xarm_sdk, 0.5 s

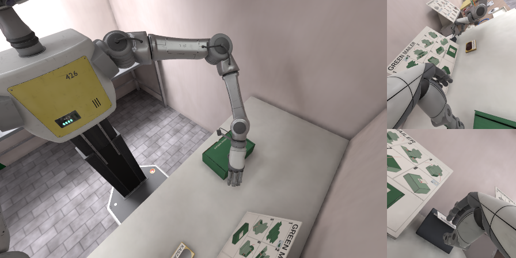R 750 -232 878, 74 0 -67, 67 0 74, 28, tips 15 29 134, 25 72 135, 6 73 135, -11 73 132. L 594 318 956, 0 0 -100, -58 82 0, 92, tips 10 3 134, 25 -105 136, 6 -105 135, -12 -106 132. Base. Camera 737 -48 1723, -45 45 -77, 74 67 -5
right.set_servo_cartesian([750.5, -232.3, 877.8, 132.0, 0.2, 90.1])
right.set_gripper_position(228)
right.move_thumb(15.0, 28.7, 133.9)
right.move_index(24.8, 72.2, 135.3)
right.move_middle(6.3, 73.0, 135.2)
right.move_ring(-11.2, 72.9, 131.5)
left.set_servo_cartesian([593.8, 318.2, 955.7, -179.9, -0.2, -144.7])
left.set_gripper_position(755)
left.move_thumb(9.8, 3.3, 133.8)
left.move_index(24.7, -105.3, 135.5)
left.move_middle(6.4, -104.8, 135.1)
left.move_ring(-11.8, -105.9, 131.7)
base.move(0.0, 0.0, 0.0)

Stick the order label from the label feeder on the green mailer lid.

right.set_servo_cartesian([775.3, -232.5, 878.3, 132.0, 0.2, 90.1])
right.set_gripper_position(233)
right.move_thumb(15.2, 29.3, 134.0)
right.move_index(24.8, 72.6, 135.0)
right.move_middle(6.3, 73.1, 135.1)
right.move_ring(-11.3, 73.6, 131.5)
left.set_servo_cartesian([593.6, 318.0, 955.9, -179.9, -0.2, -144.7])
left.set_gripper_position(758)
left.move_thumb(9.4, 3.1, 133.7)
left.move_index(24.7, -105.4, 135.5)
left.move_middle(6.4, -104.8, 135.0)
left.move_ring(-11.7, -106.1, 131.7)
base.move(0.0, 0.2, 0.0)
